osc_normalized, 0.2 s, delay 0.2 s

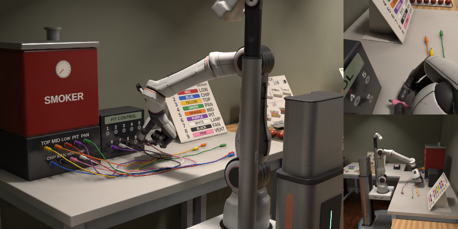R 585 -25 44, 53 19 -82, -6 -96 -26, 0, tips 25 52 154, 27 79 157, 10 64 89, -14 61 79, -31 60 72. Base. Camera -844 1197 522, 71 -68 -18, -69 -72 0

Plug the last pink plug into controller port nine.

[0.002, -0.003, -0.002, 0.000, 0.000, 0.000, 1.00, 0.003, -0.005, 0.007, -0.001, 0.006, 0.007, 0.000, 0.000, 0.000, 0.000, 0.000, 0.000, 0.000, 0.000, 0.000, 0.000, 0.000, 0.000]
